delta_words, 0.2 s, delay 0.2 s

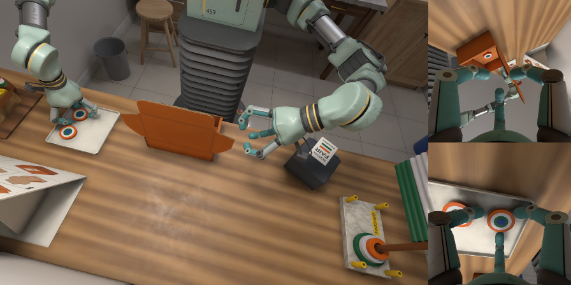R -392 622 429, -1 100 0, 54 1 84, 56, tips 0 -37 139, 31 18 138, -31 18 137. L 128 456 277, -72 69 9, -12 0 -99, 38, tips 0 27 132, 23 -13 133, -24 -13 133. Base. Camera 633, 9 87 49, 99 -11 0

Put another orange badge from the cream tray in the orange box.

R down 6 away 2 tipaway 0 close 25t500506498i494497496m507496496 L near 1 tipaway 0 open 1t500500500i500500500m500501500 B500500500
